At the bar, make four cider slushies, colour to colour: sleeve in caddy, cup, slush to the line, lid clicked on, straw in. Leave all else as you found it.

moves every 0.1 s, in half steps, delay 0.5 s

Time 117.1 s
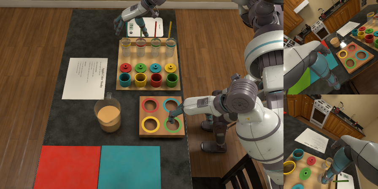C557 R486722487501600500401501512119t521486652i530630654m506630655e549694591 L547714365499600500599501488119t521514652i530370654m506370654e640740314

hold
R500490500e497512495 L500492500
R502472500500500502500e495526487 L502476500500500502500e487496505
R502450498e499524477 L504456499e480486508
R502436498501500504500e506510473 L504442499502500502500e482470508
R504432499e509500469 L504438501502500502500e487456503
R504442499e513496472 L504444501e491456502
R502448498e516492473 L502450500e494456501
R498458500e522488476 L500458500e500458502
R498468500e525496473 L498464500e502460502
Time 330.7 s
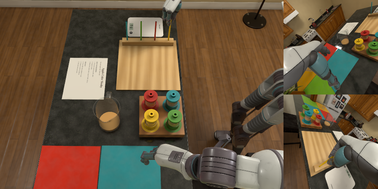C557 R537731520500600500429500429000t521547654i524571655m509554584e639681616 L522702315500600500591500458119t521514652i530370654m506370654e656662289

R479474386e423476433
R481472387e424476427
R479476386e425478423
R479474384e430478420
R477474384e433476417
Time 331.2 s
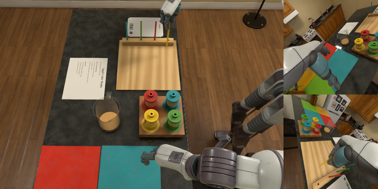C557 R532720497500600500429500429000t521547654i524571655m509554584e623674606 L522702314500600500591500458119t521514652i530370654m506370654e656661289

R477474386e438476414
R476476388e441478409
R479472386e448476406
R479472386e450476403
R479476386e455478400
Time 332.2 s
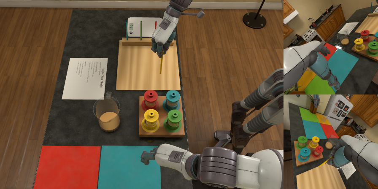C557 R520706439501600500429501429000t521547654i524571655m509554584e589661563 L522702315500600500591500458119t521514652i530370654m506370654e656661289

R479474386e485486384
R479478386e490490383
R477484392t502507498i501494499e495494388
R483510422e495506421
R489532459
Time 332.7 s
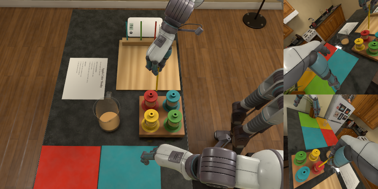C557 R515701412501600500429501429000t521547654i524571655m509554584e580657536 L522702314500600500591500458119t521514652i530370654m506370654e656661289

R494534490
R498520502
R501510504
R502510500
R500510498
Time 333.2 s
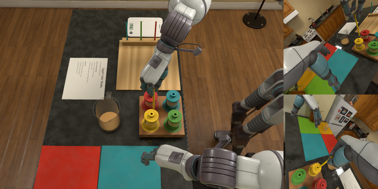C557 R510698384501600501429501429000t522548654i524571656m509554584e577655507 L522703314500600500591500458119t521514652i530370654m506370654e655661289

hold
R500504500
hold
hold
hold
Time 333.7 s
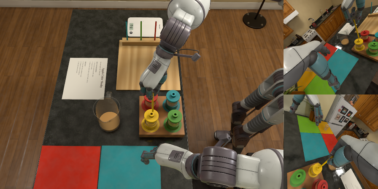C557 R509703384500600500429500429000t522548654i524571656m509554584e576658506 L522702315500600500591500458119t521514652i530370654m506370654e655662289

R501500504495500503500
R504502509492500506500
R505504513490500508500
R505502513490498506500
R504504509
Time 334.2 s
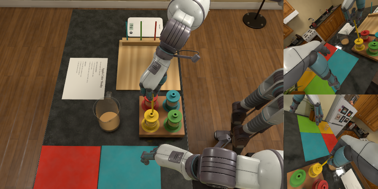C557 R509703384500600500429500429000t522548654i524571656m509554584e576658507 L522702315500600500591500458119t521514652i530370654m506370654e656662289

R501504504498500502500
R500506498
R498506498
R500506498
R500506502
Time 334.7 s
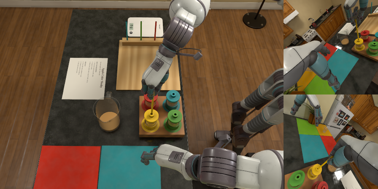C557 R510704386495600493430492429000t522548654i524571656m509554584e576660513 L522702315500600500591500458119t521514652i530370654m506370654e656662289

R500506502
R500508502
R500506500e502496498
R500506498e502496498
Re500498498
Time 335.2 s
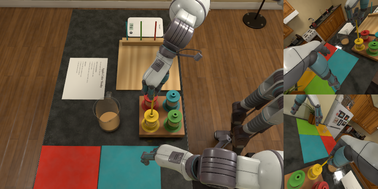C557 R510705386494600493430491429000t522548654i524571656m509554584e576661515 L522702314500600500591500458119t521514652i530370654m506370654e656662289

R500506500
hold
hold
hold
hold
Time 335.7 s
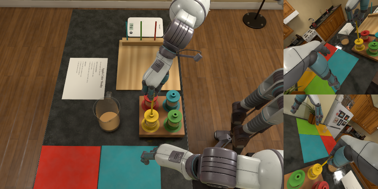C557 R510706386494600493430491429000t522548654i524571656m509554584e576660515 L522702314500600500591500458119t521514652i530370654m506370654e656661289

R500510498
R498522498
R497542497
R496554499
R498566500500500498500e496530501
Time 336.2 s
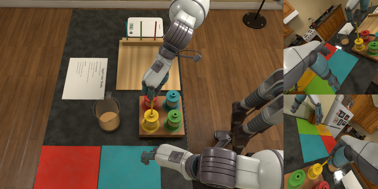C557 R510707386494600493430491429000t522548654i524571656m509554584e576661515 L522702315500600500591500458119t521514652i530370654m506370654e656661289

R500568502e495528503
R502568500e497532503
R500566500e497536503
R500556500e498528502
R500548500e498524502
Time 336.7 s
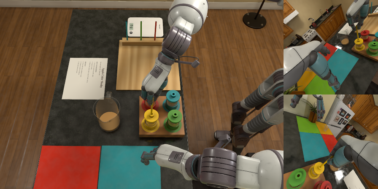C557 R510716386494600493430491429000t522548654i524571656m509554584e575665515 L522702314500600500591500458119t521514652i530370654m506370654e656661289

R500534500e500518500
R498520500e500510500
R500508500
hold
hold
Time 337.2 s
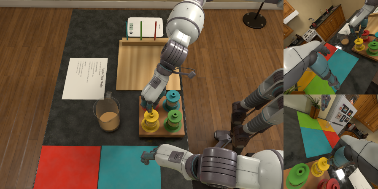C557 R510732386495600493430492429000t522548654i524571656m509554584e574673515 L522702314500600500591500458119t521514652i530370654m506370654e656662289

hold
Rt501505498i501492497
hold
hold
hold
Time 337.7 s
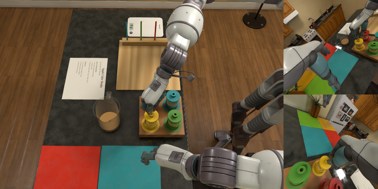C557 R510736386495600493430492429000t522548654i524571656m509554584e574676515 L522702314500600500591500458119t521514652i530370654m506370654e655662289

Ri501495499
Rt500503499i500498499
Rt500499500i500499500
Ri500500499
R500498500t500499500i500501500
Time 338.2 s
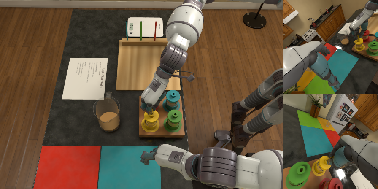C557 R510736386495600493430492429000t522547654i524570655m509554584e574676515 L522702314500600500591500458119t521514652i530370654m506370654e656662289

Rt500499500
Rt501498500i500502500
Rt500494500i499505500m500500501
Rt500494500i499506500m500500503
Ri499504500
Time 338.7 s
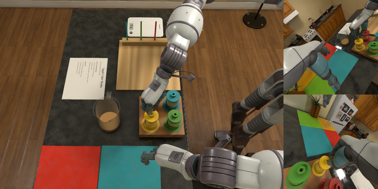C557 R510736386495600493430492429000t521545654i524571655m509554584e574676515 L522702314500600500591500458119t521514652i530370654m506370654e656662289

Rm500500503
Rm500500503
hold
Rm500500503
Rm500500503
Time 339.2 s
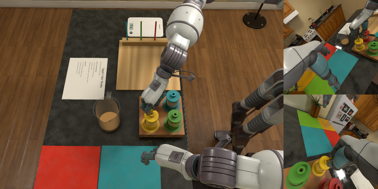C557 R510735386495600493430492429005t521540654i523577655m509554586e574675515 L522702314500600500591500458119t521514652i530370654m506370654e656662289

R500482500
R500458502t500501500i500499500m500500502
R497442524t500497500i500503500
R495442556t500496500i500504500e507468551
R492458590500500498500e511476578
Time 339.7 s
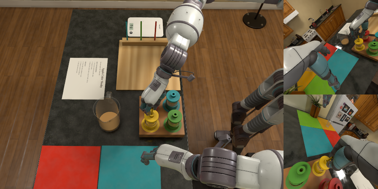C557 R510735386495600493430492429007t521539654i523577655m509554590e574675515 L522702314500600500591500458119t521514652i530370654m506370654e656662289

R489478610e514488591
R487498620e517502598
R486502622502500498500e521504597
R487500618503500497500e524504594
R488496616503500497500e527502588
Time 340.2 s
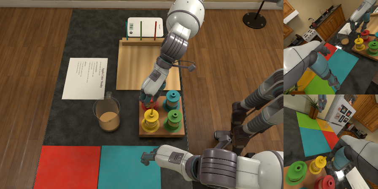C557 R509724393495600493430492429011t521536654i523580655m509554593e575671520 L522702314500600500591500458119t521514652i530370654m506370654e656662289

R490500617503500497500e529506587
R487498618e532506583
R487498618502500498500e535506580
R487498620e536508576
R487498618503500497500e537508572
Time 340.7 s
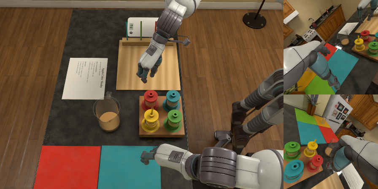C557 R506723423496600494430493429012t521535654i523581655m509554593e580670544 L522702315500600500591500458119t521514652i530370654m506370654e656661289

R488500616e538508568
R486498616e539508564
R487498618502500498500e542508561
R487498618e540508556
R487498618502500498500e539508552
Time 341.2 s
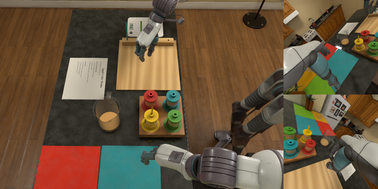C557 R504723450496600496430495429012t521535654i523581655m509554593e589671566 L522702315500600500591500458119t521514652i530370654m506370654e656661289

R487498618502500498500e538510548
R487498618502500498500e537508545
R488498616503500497500e536506541
R488502614503500497500e533508536
R487498600
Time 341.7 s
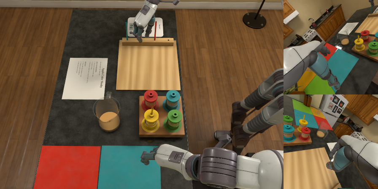C557 R501722483498600497430497429012t521535654i523581655m509554593e599674582 L522702314500600500591500458119t521514652i530370654m506370654e656661289

R490498578
R496506544
R498510518
R498514500
R499514496
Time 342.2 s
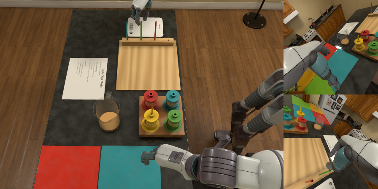C557 R498722513500600499430499429012t521535654i523581655m509554593e609676594 L522702314500600500591500458119t521514652i530370654m506370654e656662289

R500512498
R500506500
R500504502
hold
hold
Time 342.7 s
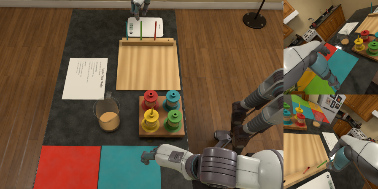C557 R497724521500600499430499429012t521535654i523581655m509554593e612678597 L522702314500600500591500458119t521514652i530370654m506370654e656662289

hold
hold
hold
hold
R500516498t500505500i500496500
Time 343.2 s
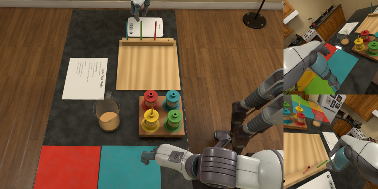C557 R497725521500600500430500429012t521535654i523581655m509554593e612679597 L522702315500600500591500458119t521514652i530370654m506370654e656662289

R501534494t500505499i500496499
R501548496t500507499i500494499m500500497e500512500
R498548498t500501500i500499500m500500501
R500540500m500500501
R500534500
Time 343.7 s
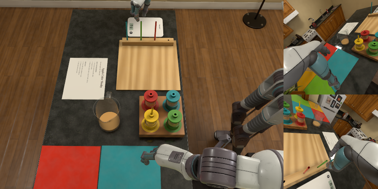C557 R497725521500600500430500429012t521535654i523581655m509554593e612679597 L522702314500600500591500458119t521514652i530370654m506370654e656662289

R500518500
R500508500
hold
hold
Rt500503500i500498500
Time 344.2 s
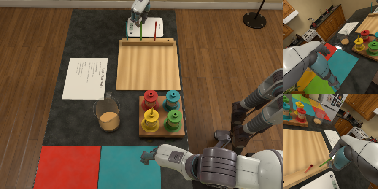C557 R497737520500600500430500429005t521540653i524577655m509554593e612683597 L522702314500600500591500458119t521514652i530370654m506370654e656661289

Rt500506500i501495500
Ri501494500
R500498500t500506500i501494500
Rt500505500i500494500
Rt500503500i500496500
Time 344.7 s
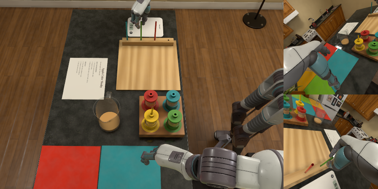C557 R497738521500600500430500429006t521539654i523577655m509554593e612684597 L522702314500600500591500458119t521514652i530370654m506370654e656661289

Rt500503498i500496498m500500499
Rt501505498i501495498m500500496
Rt501508498i501493498
Rm500500496
Rm500500496
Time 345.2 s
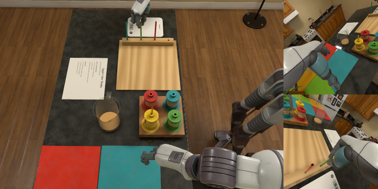C557 R497738521500600500430500429000t521546654i524571656m509554593e612684597 L522702314500600500591500458119t521514652i530370654m506370654e656661289

hold
Rm500500497
hold
hold
hold
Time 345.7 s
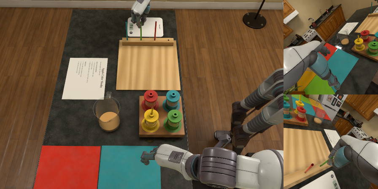C557 R497738521500600500430500429000t521546654i524570656m509554588e612684597 L522702314500600500591500458119t521514652i530370654m506370654e656661289

R500478500
R501454496
R507430479
R514426456e490458490
R523442425
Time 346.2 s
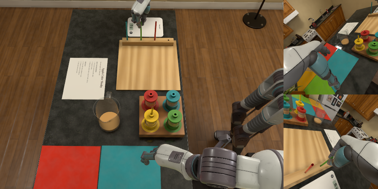C557 R497738521500600500430500429000t521546654i524570656m509554585e612684597 L522702314500600500591500458119t521514652i530370654m506370654e656661289

R526462403
R530478394502500498500
R528476394e473474467
R530474394500500500500e471470465
R530474394e470472462
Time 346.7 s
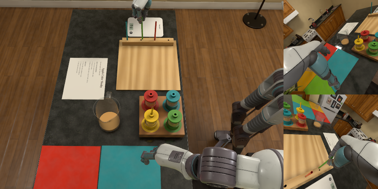C557 R499724515500600499430499429000t521546654i524570656m509554585e611679596 L522702315500600500591500458119t521514652i530370654m506370654e656661289

R532478395e469478458
R530476394e468476454
R531474392e468472450
R530480394e465476447
R530476394e466474443
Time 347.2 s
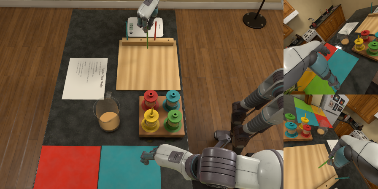C557 R505718491500600501429500429000t521547654i524570656m509554585e605671588 L522702314500600500591500458119t521514652i530370654m506370654e656661289

R530476394e467474439
R530476394e468472435
R530476394e469474431
R530478396e469474427
R530476394e472472424
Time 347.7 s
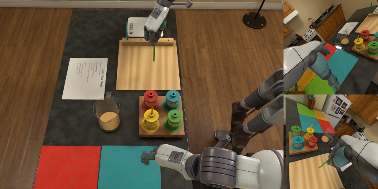C557 R514712461500600500429500429000t521547654i524570656m509554585e596665576 L522702314500600500591500458119t521514652i530370654m506370654e656661289

R530476394e475474422
R530476394e476476419
R530476394e480474415
R530476394e483474414
R530474394e486474411
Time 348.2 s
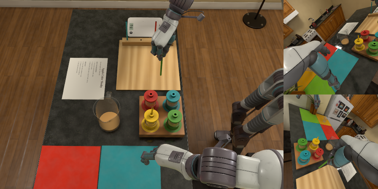C557 R521705434500600500429500429000t521547654i524570656m509554585e588658559 L522702314500600500591500458119t521514652i530370654m506370654e656661289

R530478394e488478409
R530480394e492480408
R529486402e495484413
R521512433
R510534465
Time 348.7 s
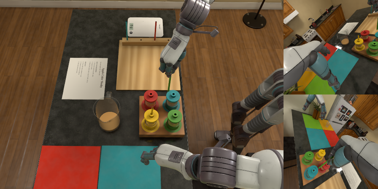C557 R528700409500600500429500429000t521547654i524570656m509554585e582651538 L522702314500600500591500458119t521514652i530370654m506370654e656661289

R500534492
R498522502
R499512504
R502510500
R502508498
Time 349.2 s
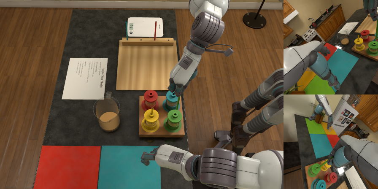C557 R535698384500600501429501429000t521547654i524570656m509554585e580647516 L522702314500600500591500458119t521514652i530370654m506370654e656661289

hold
hold
hold
hold
hold
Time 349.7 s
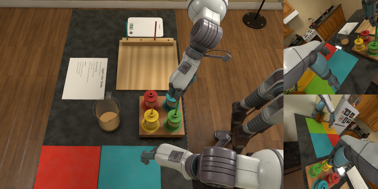C557 R535703384500600500429500429000t521547654i524570656m509554585e579650515 L522702315500600500591500458119t521514652i530370654m506370654e656661289

R502502502498500502500
R503502505495500503500
R504504509495500505500
R504502509495500505500
R503504505
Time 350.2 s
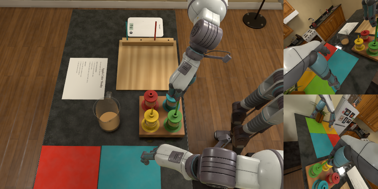C557 R535703384500600500430500429000t521547654i524570656m509554585e578651515 L522702315500600500591500458119t521514652i530370654m506370654e656661289

R500506502
R500508498
R500508498
R500508500e500496500
R500508502
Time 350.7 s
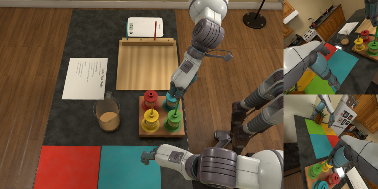C557 R536704385497600496430495429000t521547654i524570656m509554585e579651519 L522702314500600500591500458119t521514652i530370654m506370654e656661289

R500506502
R500506500
R500508498
R500510498
hold
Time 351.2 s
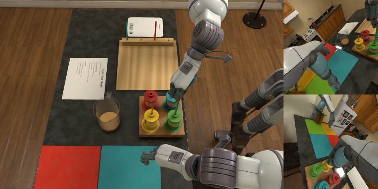C557 R536705385497600496430495429000t521547654i524570656m509554585e578652519 L522702314500600500591500458119t521514652i530370654m506370654e656661289

hold
hold
hold
hold
R500510500
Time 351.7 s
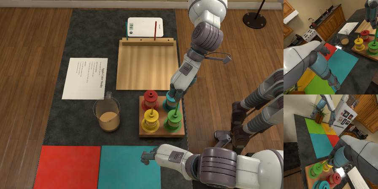C557 R536707385497600496430495429000t521547654i524570656m509554585e578653520 L522702314500600500591500458119t521514652i530370654m506370654e656662289

R500522498
R500540498
R500552500
R502564502498500502500e495530505
R502570502e495532505
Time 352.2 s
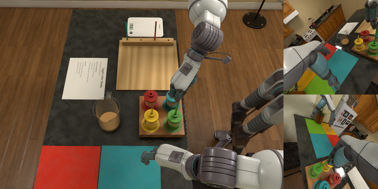C557 R536707385497600496430495429000t521547654i524570656m509554585e578653520 L522702314500600500591500458119t521514652i530370654m506370654e656662289

R500568502e495534503
R500568500e494536499
R500558500
R500548500
R500532500
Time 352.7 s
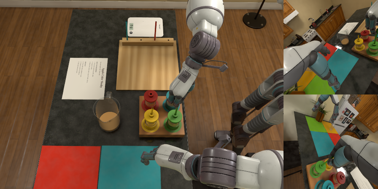C557 R536720385496600495430494429000t521547654i524570656m509554585e577658520 L522702314500600500591500458119t521514652i530370654m506370654e656662289

R500518500
R500508500
hold
R500504500t502506498m500500499
hold
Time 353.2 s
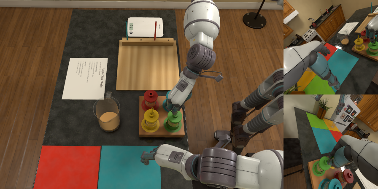C557 R536734385496600495430494429000t521547654i524570656m509554585e576666520 L522702314500600500591500458119t521514652i530370654m506370654e656661289

Rt502505499i501495499
R500502500t500502500i500498500
Rt499500500i500501500m500500501
Rt500499500
Rt500499500
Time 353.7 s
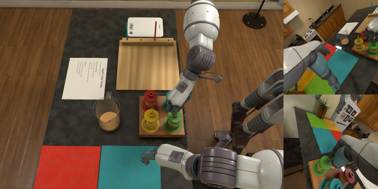C557 R536736385496600495430494429000t521547654i524570656m509554584e575668520 L522702314500600500591500458119t521514652i530370654m506370654e656661289

Rt500499500i500501500
Rt500497500i499503500
Rt500493499i499506499m500500502
Ri499506499m500500503
Ri500504499
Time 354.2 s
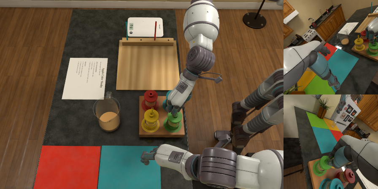C557 R536736385496600495430494429000t521545654i524572656m509554585e575668520 L522702314500600500591500458119t521514652i530370654m506370654e656661289

Rt501499500m500500503
Rm500500503
hold
Rm500500503
R500496500i500499500m500500503
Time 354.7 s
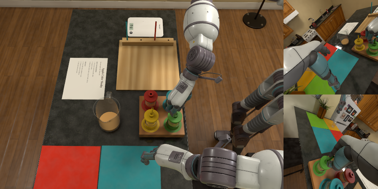C557 R536736385496600495430494429006t521539653i523577655m509554587e575668520 L522702314500600500591500458119t521514652i530370654m506370654e656661289

R500478500
R499456504t500498500i500502500
R496438526t500496500i499504500e508460527
R494438554e511458550
R489456586e515474577
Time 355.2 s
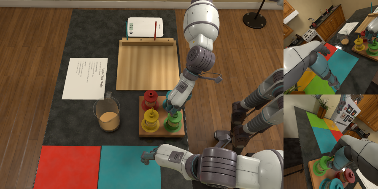C557 R536736385496600495430494429007t522539653i524578655m509554591e575668520 L522702314500600500591500458119t521514652i530370654m506370654e656661289

R485484603502500498500e518494592
R480498612e521502597
R482502613e525502596
R485500611501500496500e529504597
R485496609e532504592
